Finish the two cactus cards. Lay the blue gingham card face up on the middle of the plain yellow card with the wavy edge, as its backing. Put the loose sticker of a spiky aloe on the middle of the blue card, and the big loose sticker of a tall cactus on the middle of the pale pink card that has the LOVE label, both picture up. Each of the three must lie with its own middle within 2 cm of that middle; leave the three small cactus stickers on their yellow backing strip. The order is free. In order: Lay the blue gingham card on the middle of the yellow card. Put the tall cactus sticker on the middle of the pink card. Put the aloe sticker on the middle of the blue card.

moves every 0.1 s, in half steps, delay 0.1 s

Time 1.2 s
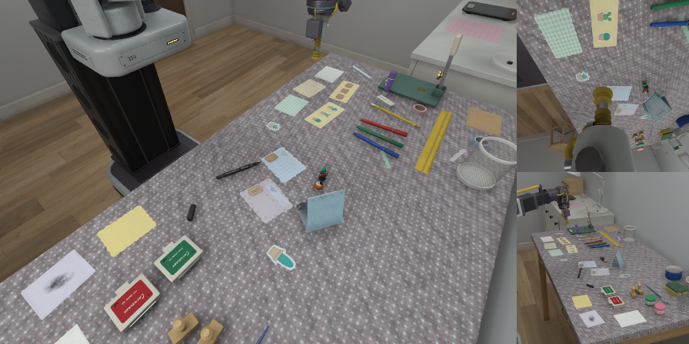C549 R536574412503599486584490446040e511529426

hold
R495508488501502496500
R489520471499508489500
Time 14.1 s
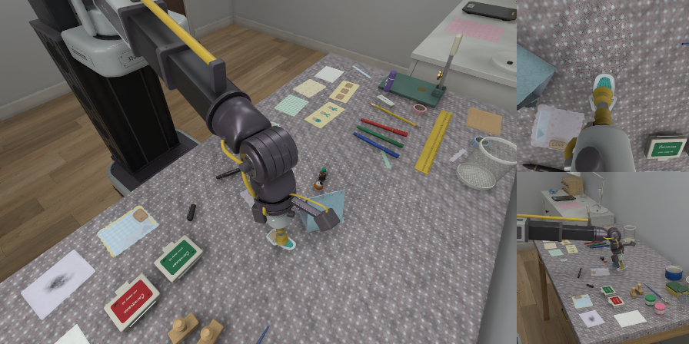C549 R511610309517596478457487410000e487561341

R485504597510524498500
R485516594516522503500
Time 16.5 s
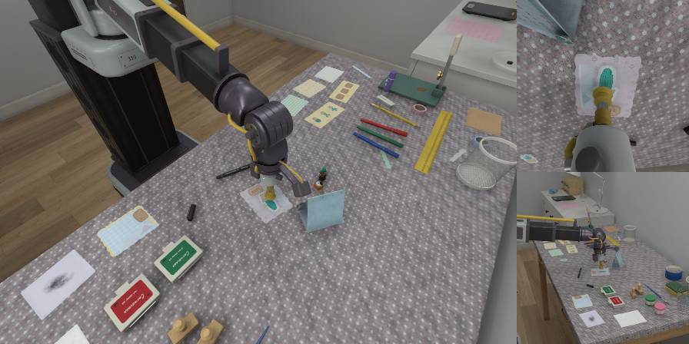C549 R507614337509599490438497422040e485562363

R505454593481488480500
R507464606491486489500
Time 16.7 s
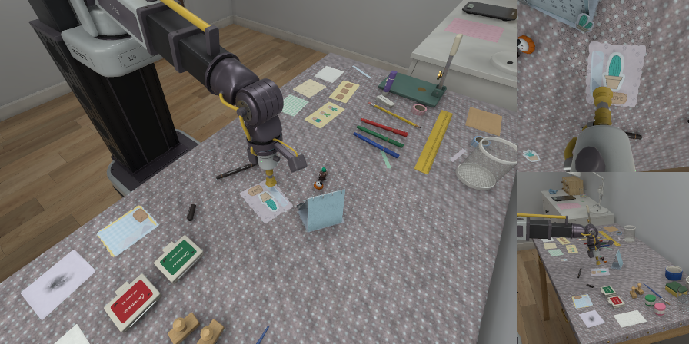C549 R508608347519596481441496420040e481559374

R508474607497484497500
R510482609500484500500
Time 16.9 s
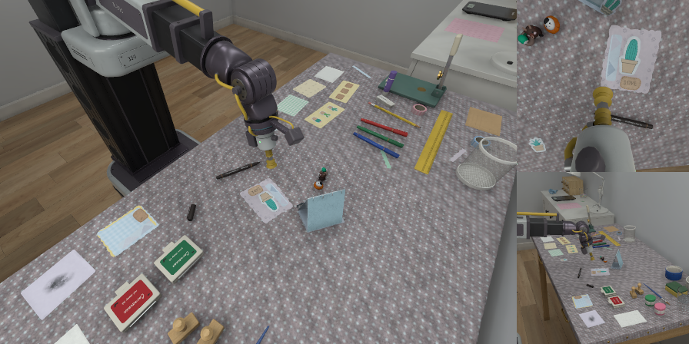C549 R508606355521596480443495418040e480556384

R508490610500482500500
R507496612500484500500
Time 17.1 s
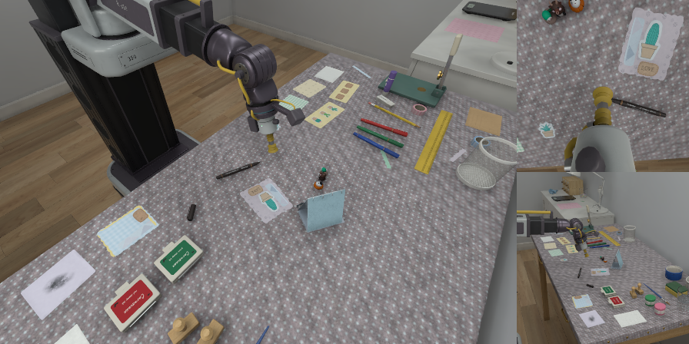C549 R509604368522596481449495414040e479555393

R507502612500484500500
R509508613503484500500
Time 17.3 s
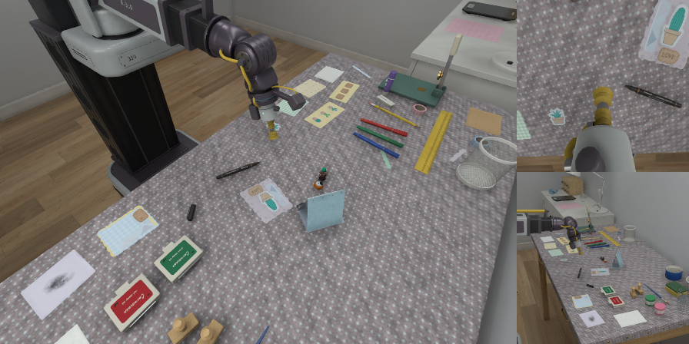C549 R510604375523596482453495412040e479555401

R507514606503482500500
R506518597503482500500
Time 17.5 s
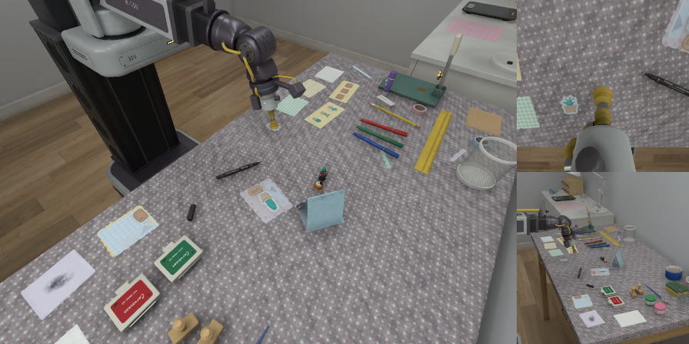C549 R511605386524596484457495410040e478556410

R506522580503484506500
R503526565508486512500
